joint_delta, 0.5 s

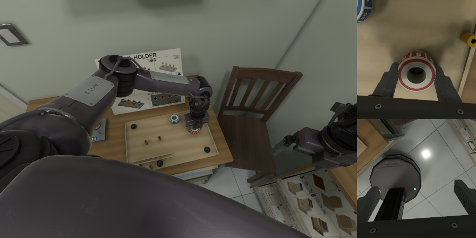R joints -35 129 36 131 -65 19 159, 372 -243 293, 0 0 -100, 0 -100 0, 110. L joints 73 18 -106 70 -65 -9 -2, 499 90 30, 0 0 -100, 57 -82 -1, 49. Torso joints 849. Base. Head 22 58. Camera 120 25 726, 49 20 -85, 38 -93 0

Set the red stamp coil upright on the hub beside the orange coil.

R501500501501499501501500 L580632515688441503549491 B500500500
